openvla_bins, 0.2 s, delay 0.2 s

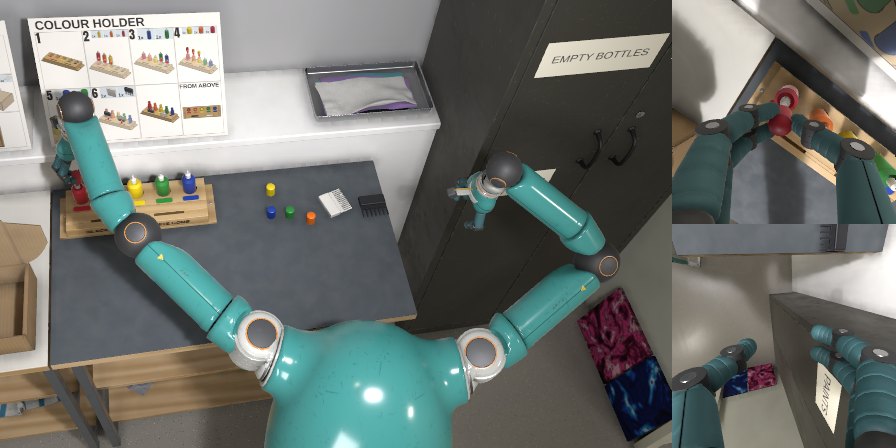R 300 -33 1636, -16 32 93, -16 -94 30, 53, tips 0 -36 145, 12 34 147, -12 34 147. L -610 -120 1663, -29 52 81, 68 -48 55, 10, tips 0 13 144, 12 -12 145, -12 -15 146. Base. Camera 1526, 11 -55 -83

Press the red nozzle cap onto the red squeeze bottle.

128 128 128 128 128 128 108 128 128 128 128 128 128 128 128 128 126 130 133 127 130 127 0 128 128 128 128 128 128 128 128 128 128 128 128
